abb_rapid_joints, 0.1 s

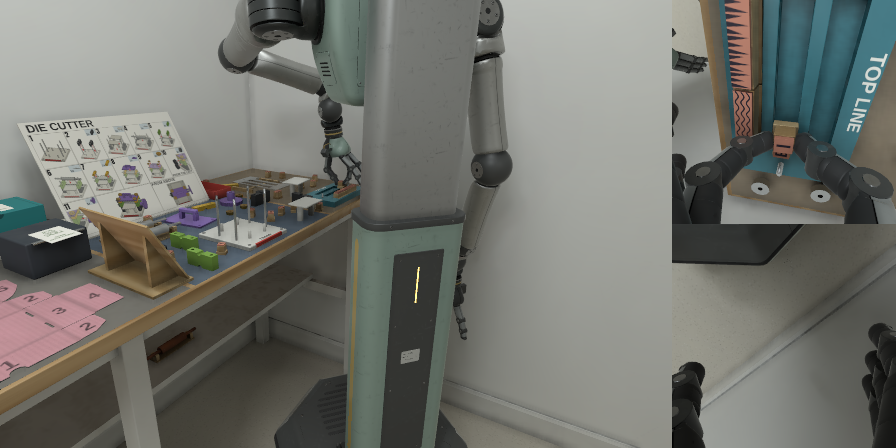R joints -17 10 -2 46 -6 -28 2, 151 -334 433, 1 -5 -100, 99 11 0, 126, tips 0 -75 145, 23 74 147, 0 74 147, -23 74 147. L joints 78 13 -103 97 -65 -11 34, 432 -41 870, -2 -17 -98, 73 67 -13, 13, tips 0 16 145, 23 -86 141, 0 -14 147, -23 -87 140. Torso joints 815. Base. Camera -863 419 1207, 89 -31 -34, -32 -95 2
T_ROB_R: MoveAbsJ [-16.8,9.7,-2.1,45.9,-6.5,-28.2,1.9], vmax, fine, tool0;
T_ROB_R: g_MoveTo 126.1;
T_ROB_R: Set_thumb [0.0,-75.4,145.1];
T_ROB_R: Set_index [23.0,73.7,146.7];
T_ROB_R: Set_middle [0.0,73.7,146.7];
T_ROB_R: Set_ring [-23.0,73.7,146.7];
T_ROB_L: MoveAbsJ [78.0,12.9,-103.4,96.8,-65.4,-11.3,34.2], vmax, fine, tool0;
T_ROB_L: g_MoveTo 12.7;
T_ROB_L: Set_thumb [0.0,16.0,145.2];
T_ROB_L: Set_index [23.0,-86.3,140.8];
T_ROB_L: Set_middle [0.0,-14.4,147.0];
T_ROB_L: Set_ring [-23.0,-87.4,140.3];
Set_torso [815.3];
Set_base [0.0,0.0,0.0];

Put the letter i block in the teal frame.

T_ROB_R: Set_thumb [0.0,-75.3,145.1];
T_ROB_R: Set_index [23.0,73.6,146.8];
T_ROB_R: Set_middle [0.0,73.6,146.8];
T_ROB_R: Set_ring [-23.0,73.6,146.8];
T_ROB_L: MoveAbsJ [77.5,13.0,-103.5,96.7,-64.9,-11.6,33.8], vmax, fine, tool0;
T_ROB_L: g_MoveTo 0.0;
T_ROB_L: Set_thumb [0.0,10.5,143.4];
T_ROB_L: Set_index [23.0,-86.9,140.2];
T_ROB_L: Set_middle [0.0,-5.7,143.9];
T_ROB_L: Set_ring [-23.0,-87.0,140.5];
Set_base [-0.1,0.0,0.0];
